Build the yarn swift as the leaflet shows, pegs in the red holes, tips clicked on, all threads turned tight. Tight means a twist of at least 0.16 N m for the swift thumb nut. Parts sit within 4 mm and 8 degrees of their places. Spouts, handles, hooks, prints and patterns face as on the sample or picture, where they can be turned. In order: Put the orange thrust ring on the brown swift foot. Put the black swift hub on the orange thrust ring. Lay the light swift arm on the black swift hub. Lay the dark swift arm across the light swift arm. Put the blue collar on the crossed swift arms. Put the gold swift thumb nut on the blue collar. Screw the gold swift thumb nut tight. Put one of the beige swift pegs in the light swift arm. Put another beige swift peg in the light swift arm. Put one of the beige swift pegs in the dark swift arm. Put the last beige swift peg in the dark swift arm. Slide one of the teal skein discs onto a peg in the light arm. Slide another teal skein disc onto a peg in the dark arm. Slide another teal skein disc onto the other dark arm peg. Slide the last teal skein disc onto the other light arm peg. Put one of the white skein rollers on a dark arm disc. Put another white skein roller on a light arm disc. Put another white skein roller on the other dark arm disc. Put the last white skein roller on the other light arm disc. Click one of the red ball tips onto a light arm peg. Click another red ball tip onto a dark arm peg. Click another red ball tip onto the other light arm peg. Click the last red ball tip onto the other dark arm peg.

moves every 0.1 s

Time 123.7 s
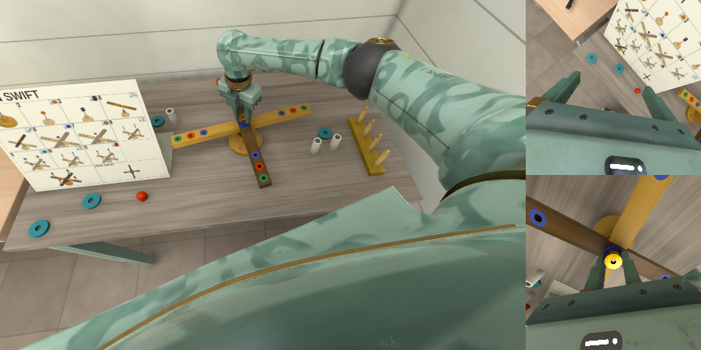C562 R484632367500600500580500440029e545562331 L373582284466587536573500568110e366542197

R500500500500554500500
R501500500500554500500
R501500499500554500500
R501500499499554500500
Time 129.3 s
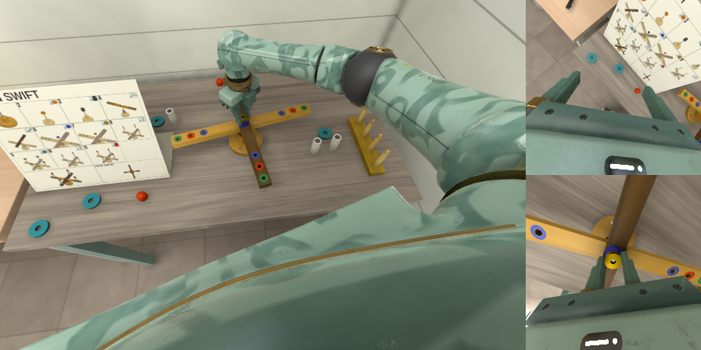C562 R484632366500600500573500569027e545566330 L373582284466587536573500568110e366542197

R500500500500554500500
R500500500500555500500
R500500500500554500500
R500500500500554500500
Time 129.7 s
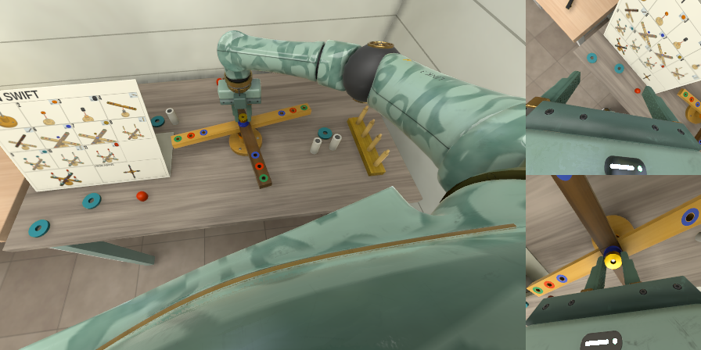C562 R484632366500600500600500495027e546564331 L373582284466587536573500568110e366542197

R500500500500554500500
R500500500500554500500
R501500500499554501500e500494503
R501500500499554501500
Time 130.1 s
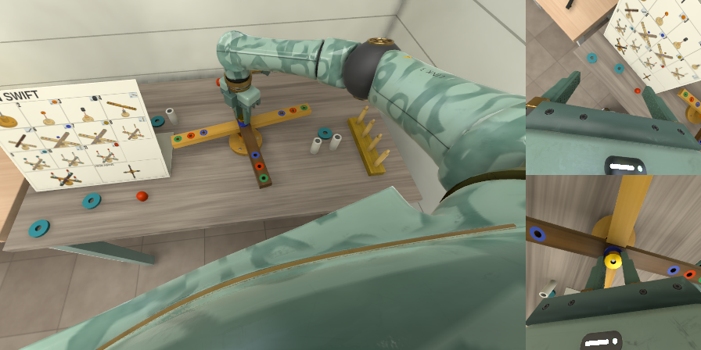C562 R484632366500600500566500425027e545562331 L373582284466587536573500568110e366542197

R501500500500555500500
R501500500500554500500
R501500500500554500500
R501500499500554500500
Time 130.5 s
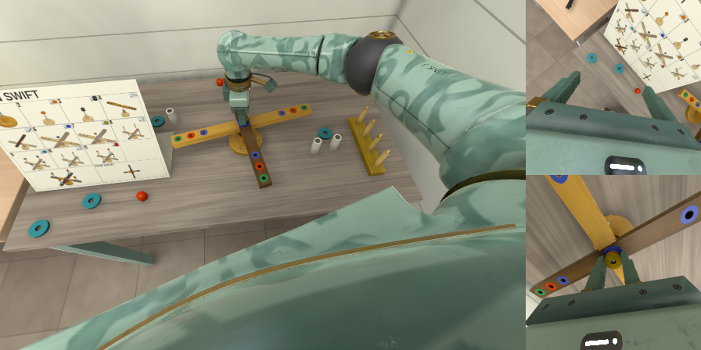C562 R484632367500600500491500400027e545561332 L373582284466587536573500568110e366542197

R501500499499554500500
R501500499499554500500e499493502
R501500499500555500500
R501500499499555500500
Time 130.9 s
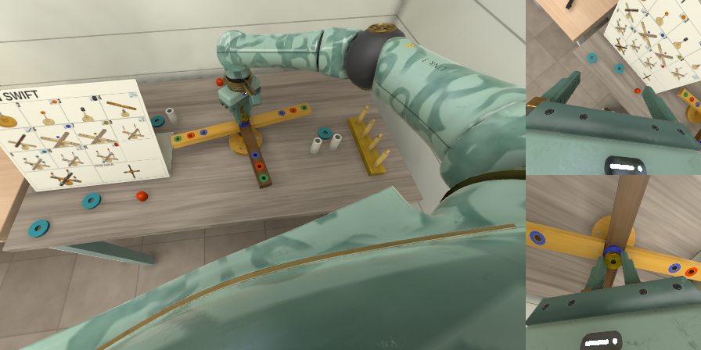C562 R484632367500600501422501437027e545558332 L373582284466587536573500568110e366542197

R501500499499554501500
R501500499500554500500
R500500499499555500500
R500500499499555501500
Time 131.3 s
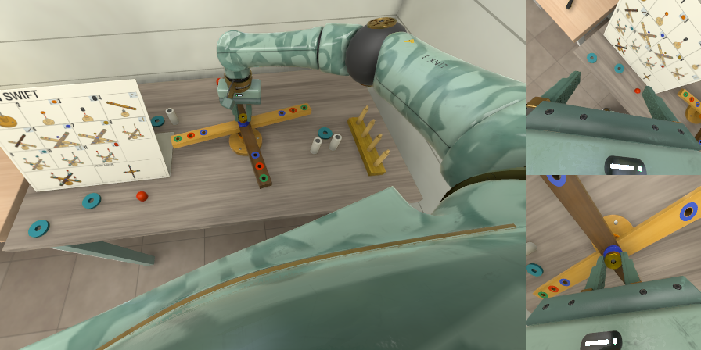C562 R484632367500600500401500513027e545556333 L373582284466587536573500568110e366542197

R500499499500554501500e499492502
R500499499500554500500
R500499499500554501500
R500499499500551501500
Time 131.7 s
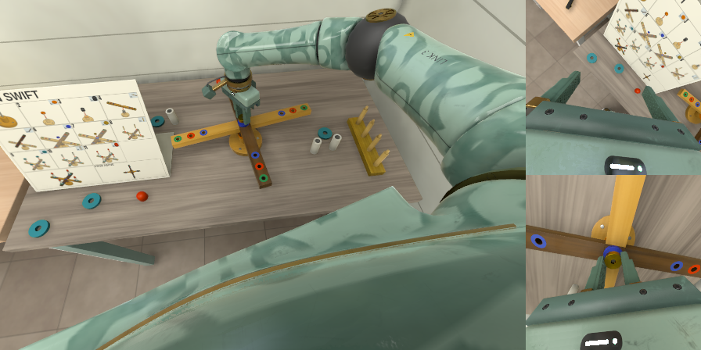C562 R484632367500600500441500580027e544554333 L373582284466587536573500568110e366542197

R500499499500532500500
R500499499500512500500
hold
hold
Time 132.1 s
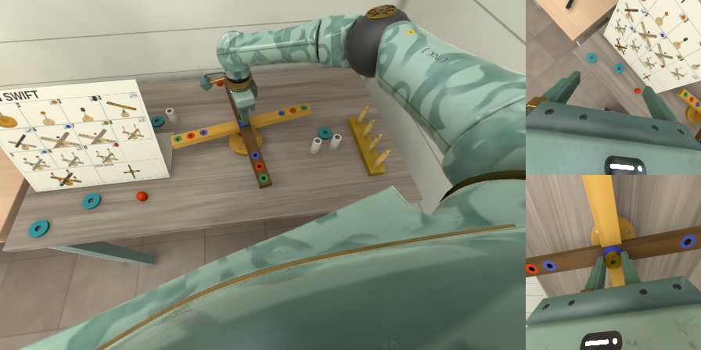C562 R484632367500600500466500594027e544553333 L373582284466587536573500568110e366542197

hold
hold
R500499499500500501511
hold
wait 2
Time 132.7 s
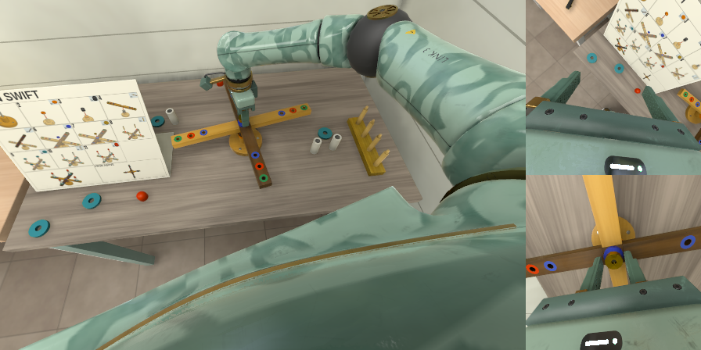C562 R484632366500600500466500594038e544553334 L373582284466587536573500568110e366542197

R500500500500488500500
R500500500500466499500
R500500500500451499500
R500499500500446500500
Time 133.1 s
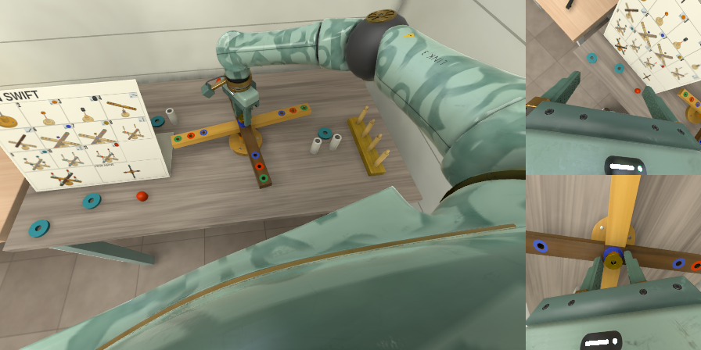C562 R484632367500600500430500571038e544555333 L373582284466587536573500568110e366542197

R501500499500446500500e503503499
R501500500501446500500
R501499500501446500500
R500499500500446500500
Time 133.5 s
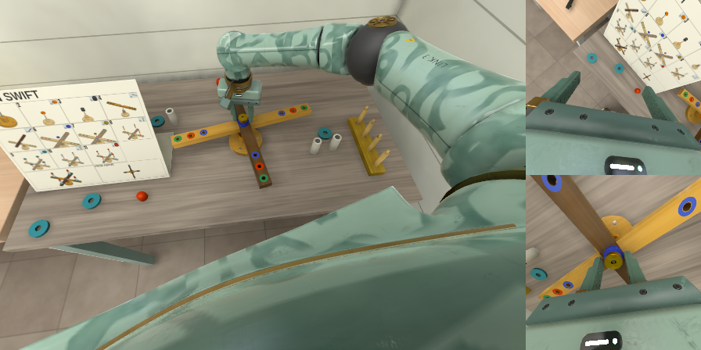C562 R484632367500600501400500499038e545557333 L373582284466587536573500568110e366542197

R500500499500446500500
R500500500500446500500
R501500500500446500500
R500500499501446500500e500502500
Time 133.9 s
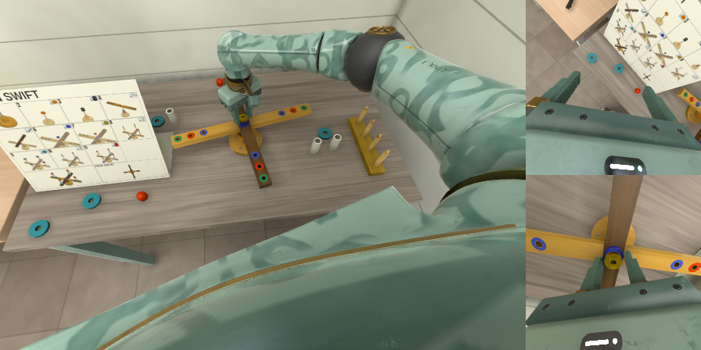C562 R484632366500600500431500427038e545560332 L373582284466587536573500568110e366542197

R500499500501446500500
R500499500501447500500
R500500500500446500500
R501500500500445499500
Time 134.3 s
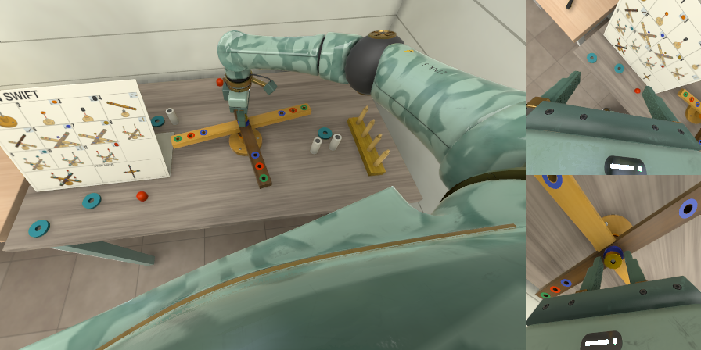C562 R484632367500600500504500400038e546561332 L373582284466587536573500568110e366542197

R500499499501445500500
R500500499501447500500
R501500500500447500500
R500500500500445500500e499501500
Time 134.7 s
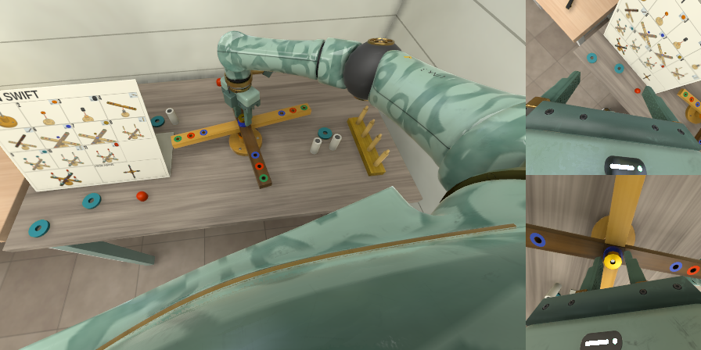C562 R484632366500600500575500434038e545563331 L373582284466587536573500568110e366542197

R500499500501446500500
R500499500501447500500
R501499500500446500500
R500500500500446500500
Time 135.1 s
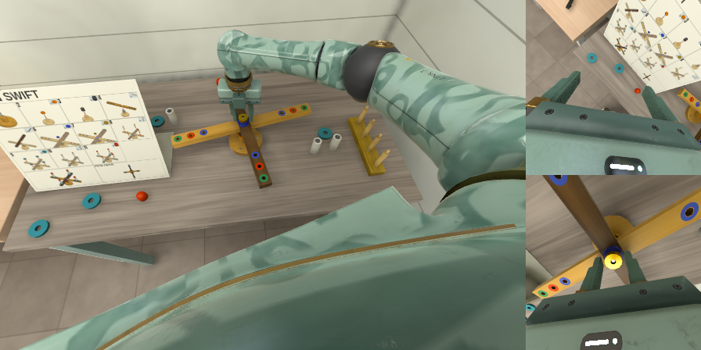C562 R484632367500600500600500509038e546564331 L373582284466587536573500568110e366542197

R500500499501446500500
R500500499501446500500
R501500500500458500462
R500500500500479500500
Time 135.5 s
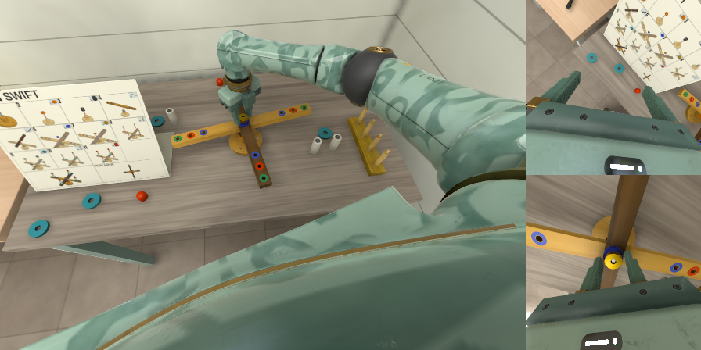C562 R484632367500600500568500573029e545566330 L373582284466587536573500568110e366542197

hold
hold
hold
hold
R500500500500522500500
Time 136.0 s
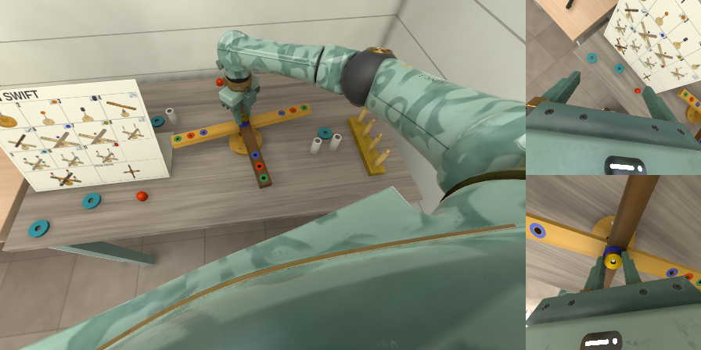C562 R484632366500600500564500577029e545566330 L373582284466587536573500568110e366542197

R500500500500544500500e500495502
R500500500500552500500
R500500500500552500500
R500500500500552500500
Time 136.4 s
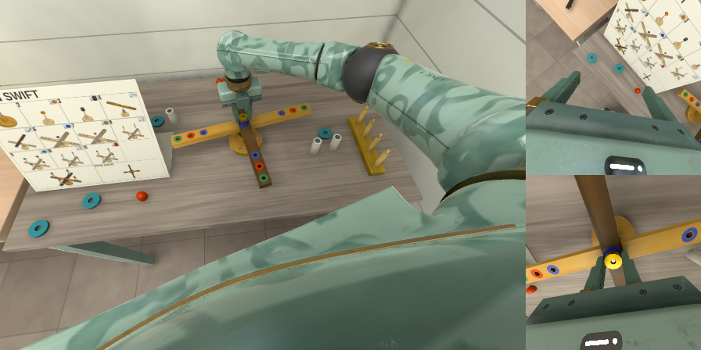C562 R484632367500600500599500517029e545564330 L373582284466587536573500568110e366542197

R500500500500553500500
R500500500500553501500
R500500500500553501500e500494502
R500500500499553500500
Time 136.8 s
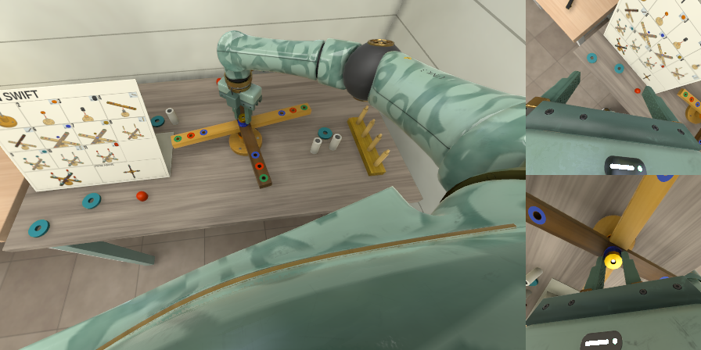C562 R484632367500600500587500450029e545563331 L373582284466587536573500568110e366542197

R500500500499552500500
R500500500500552500500
R501500499500553500500
R501500499500553501500
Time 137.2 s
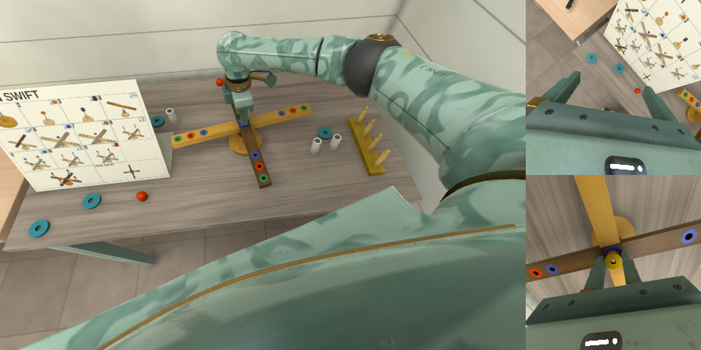C562 R484632367500600500517500402029e545561331 L373582284466587536573500568110e366542197

R501500499500553500500
R501500499499553500500
R500500499499553500500e498492502
R500500499499552500500
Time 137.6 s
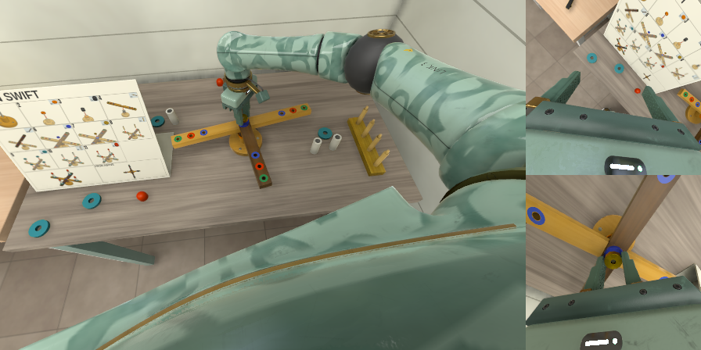C562 R484632367500600500443500418029e545559332 L373582284466587536573500568110e366542197

R500500499500551501500
R501500499500541501500
R501500499499530500500
R500500499499524500500
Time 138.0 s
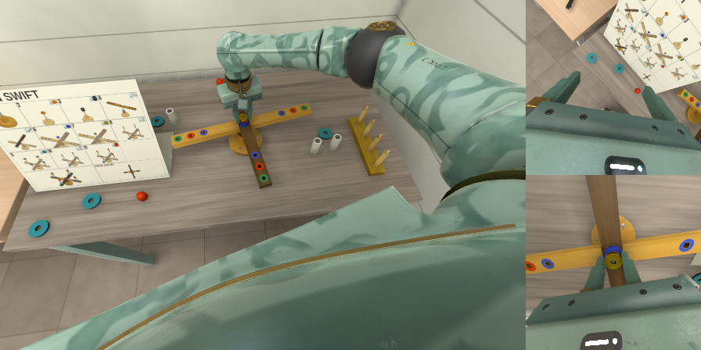C562 R484632367500600501406500466029e545558332 L373582284466587536573500568110e366542197

R500500499500523501500
R500500499500522501500
R500500499499522500500
R500500499499522500500
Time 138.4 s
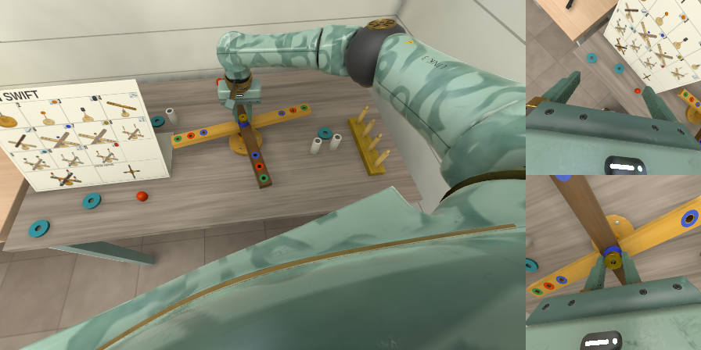C562 R484632367500600500400500499029e545557333 L373582284466587536573500568110e366542197

R500500499500522501500
R500500499500523501500
R500500499500523500500
R500500499500523500500
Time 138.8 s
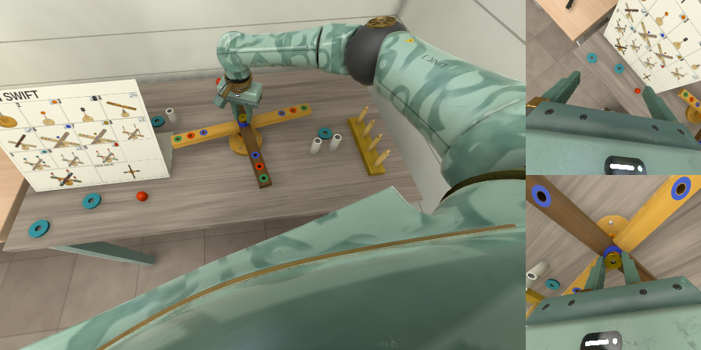C562 R484632367500600500406500533029e544556333 L373582284466587536573500568110e366542197

R500500499500522501500
R500500499500522501500
R500500499500523500500
R500500499500523500500
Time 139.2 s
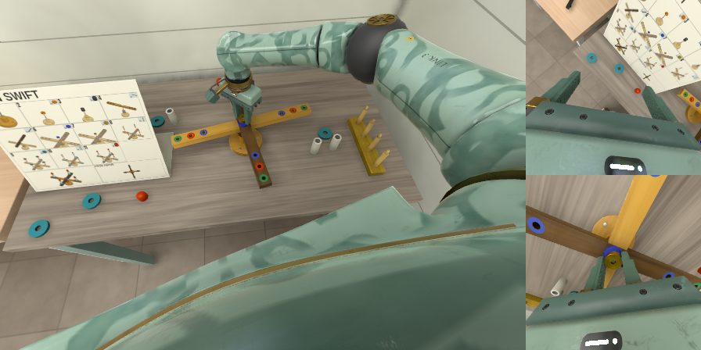C562 R484632367500600500422500562029e544556333 L373582284466587536573500568110e366542197

R500500499500522501500e498495502
R500500499500522501500
R500500499500523500500
R500500499500523500500
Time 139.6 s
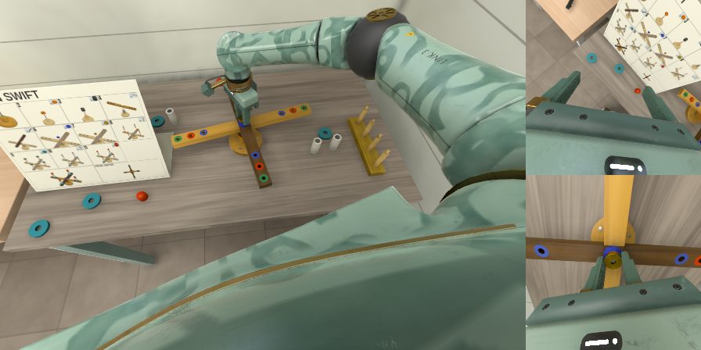C562 R484632367500600500447500585029e544554333 L373582284466587536573500568110e366542197

R500500499500521501500
R500500499500513500500
R500499499500505500500
hold
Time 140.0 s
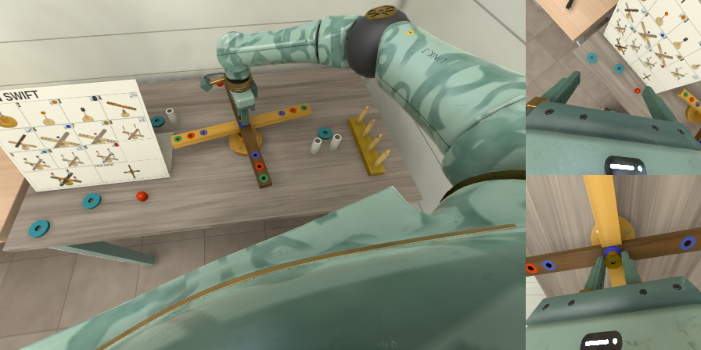C562 R484632367500600500465500594029e544553333 L373582284466587536573500568110e366542197

hold
R500499499500505500500
R500499499500508500500
R500499499500506500500
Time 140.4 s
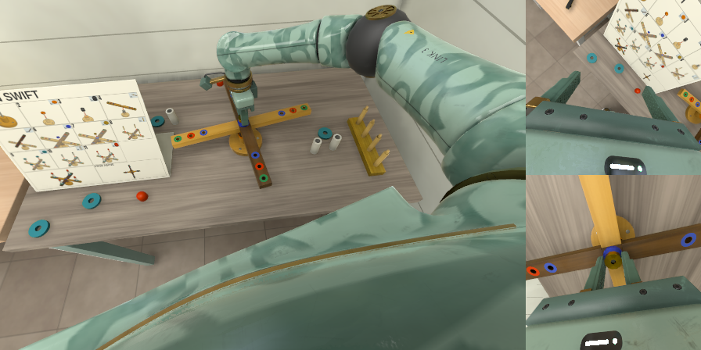C562 R484632367500600500470500595029e544553333 L373582284466587536573500568110e366542197

hold
hold
R500499499500501500517
hold
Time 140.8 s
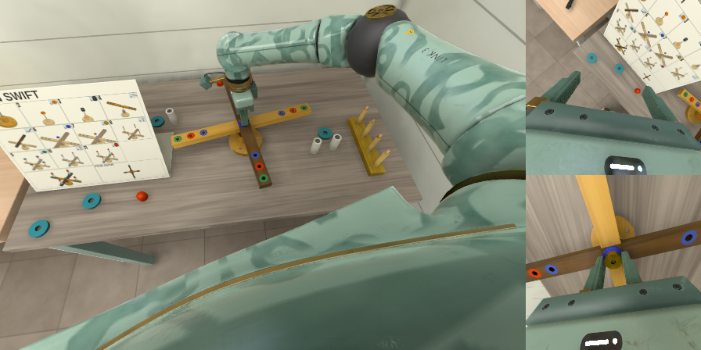C562 R484632367500600501472500596030e544553333 L373582284466587536573500568110e366542197

hold
hold
R500498500
R500489500
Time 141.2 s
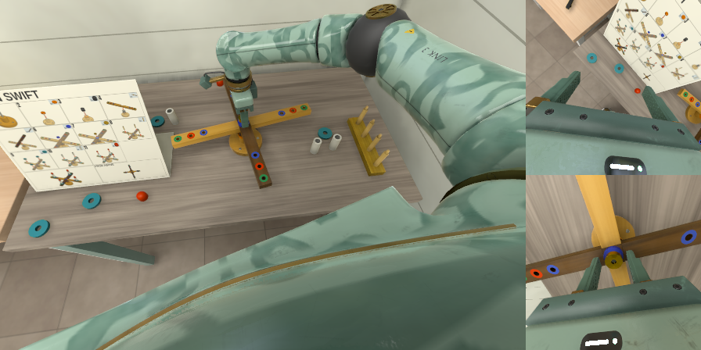C562 R484632366500600500473500596046e544553333 L373582284466587536573500568110e366542197

R501481500500496500500
R501485500500477500500
R501494500500456500500
R500500499500446500500
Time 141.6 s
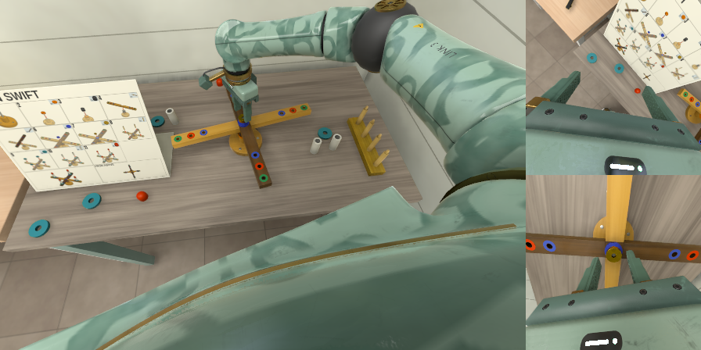C562 R484627367500600500434500576046e545551334 L373582284466587536573500568110e366542197

R500500500500444500500
R500500500500444500500
R501500500500444500500
R500500499500444500500e500503499
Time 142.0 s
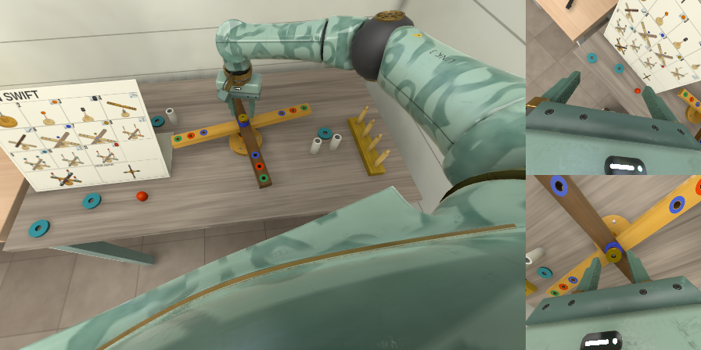C562 R484627366500600500400500502046e546555333 L373582284466587536573500568110e366542197

R500500500501445500500
R500499500501444500500
R501499500500444500500
R500500500500444499500
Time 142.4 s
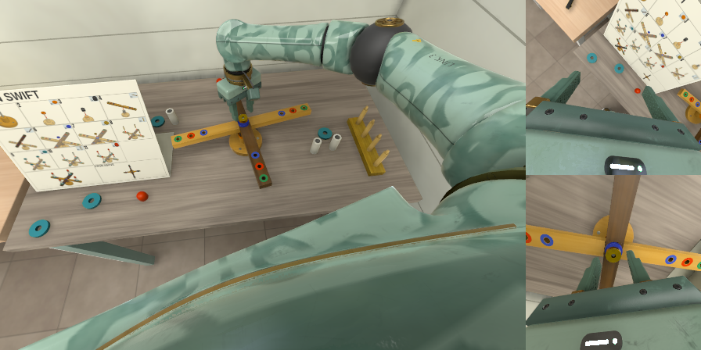C562 R484627367500600500431500428046e547557333 L373582285466587536573500568110e366542197

R500500500501445500500
R500500499501444500500
R502498499500447500500
R511492500500464499500
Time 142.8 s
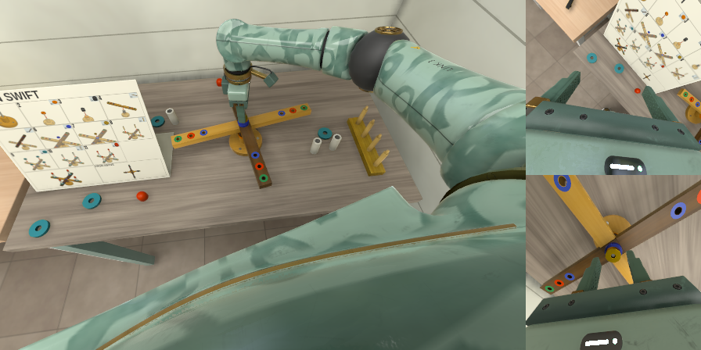C562 R484626366500600500502500400046e547559332 L373582285466587536573500568110e366542197

R522487500500484498488
R537487500501492497500
R549491500501493496500
R556496501500492496500
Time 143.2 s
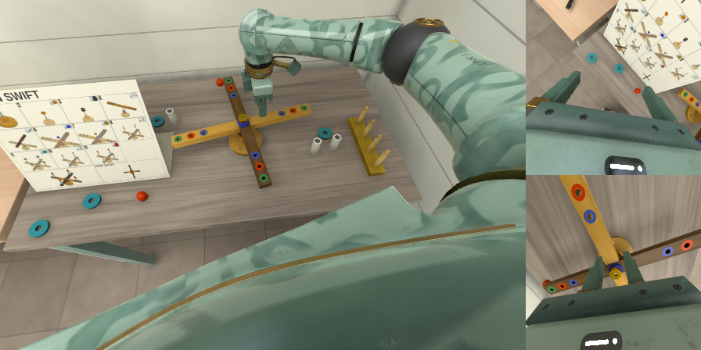C562 R501622367504600502516501401034e560557333 L373582285466587536573500568110e366542197

R558499501500492496500e546493495
R557501501500492496500
R557502501501492496500
R558503501501491496500
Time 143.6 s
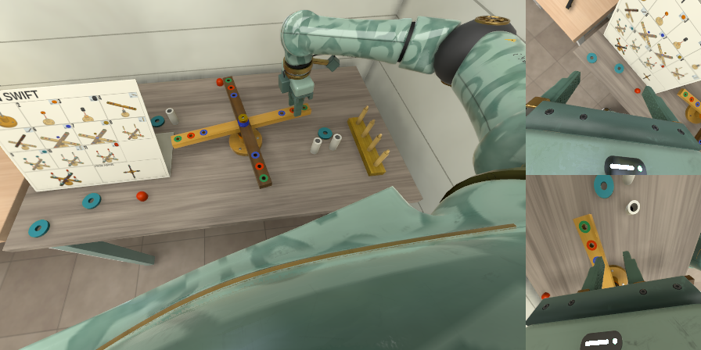C562 R526622367509600504529501404034e580554329 L373582284466587536573500568110e366542197

R558504501501491496500
R557504501501492496500
R556503501501492496500
R556503501501492496500
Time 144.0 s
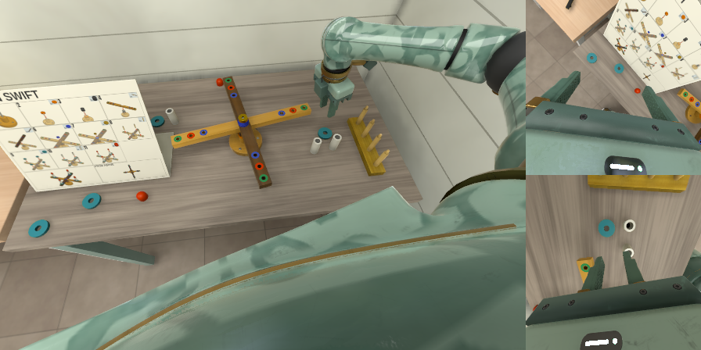C562 R551624368514599507541500409034e597553321 L373582284466587536573500568110e366542197

R557504501502491496500
R556505501502491496500
R556507501502492496500
R554509501502492497500
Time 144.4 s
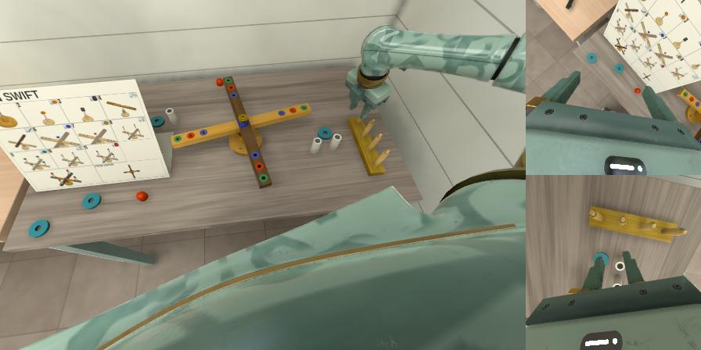C562 R575627368518598511553500415034e609550312 L373582284466587536573500568110e366542197

R550511501502492497500
R537516501502494497500
R521519501501496498500
R508513500
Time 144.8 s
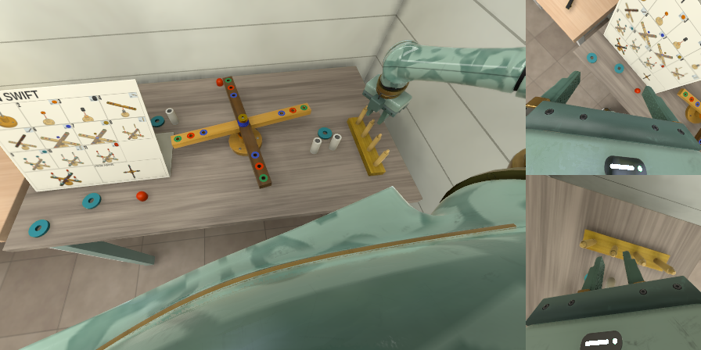C562 R589634369520597515559500420034e614550306 L373582284466587536573500568110e366542197

hold
hold
R500499500
R501501501
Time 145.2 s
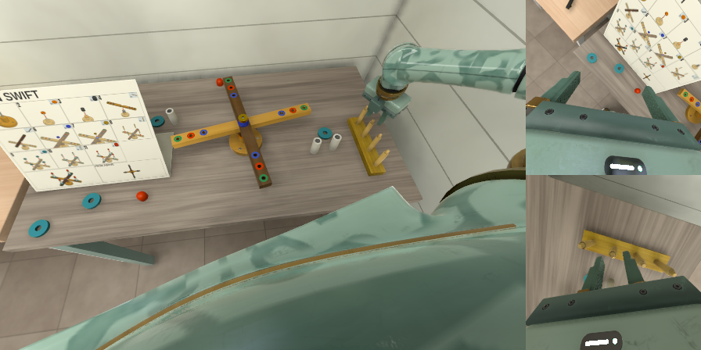C562 R589634369520597515559500420034e614550306 L373582284466587536573500568110e366542197

R502507502501499500500
R503514503
R502520502
R500524501
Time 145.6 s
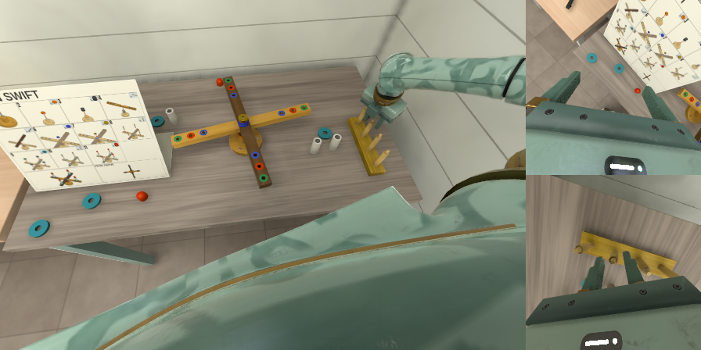C562 R589641370520597516560500420034e613552307 L373582284466587536573500568110e366542197

R500522500
R500517499
R500508500
hold
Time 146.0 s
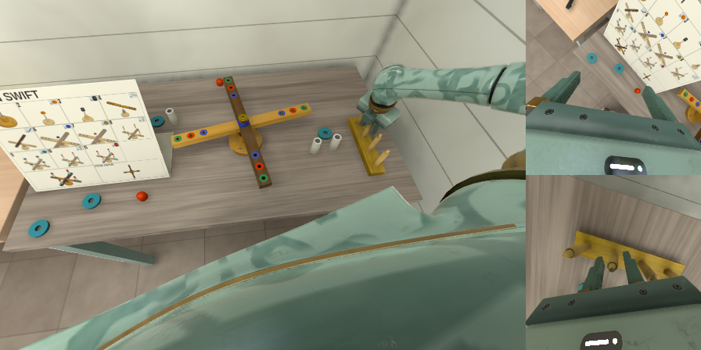C562 R590647370520597516560500420034e611556309 L373582284466587536573500568110e366542197

hold
R500500499500500500466
hold
hold
R500499500
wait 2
